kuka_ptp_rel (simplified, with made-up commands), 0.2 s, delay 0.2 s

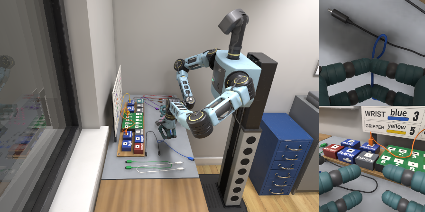R joints 60 44 -124 122 -50 -71 -155, 419 -56 105, 88 42 -20, 43 -90 0, 23, tips 19 -19 109, 19 19 109, -19 20 109, -19 -20 109. L joints 66 36 -94 113 -124 84 20, 395 99 50, 13 7 -99, 48 -88 0, 0, tips 19 3 109, 19 -6 110, -19 -5 109, -19 5 110. Torso joints 739. Base. Camera 524 1174 854, -7 -87 -48, -100 6 4

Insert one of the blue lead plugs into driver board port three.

R: GRIP(22.5)
L: PTP_REL {A1 1.75, A2 -1.63, A3 3.37, A4 -0.82, A5 3.60, A6 4.60, A7 7.02}
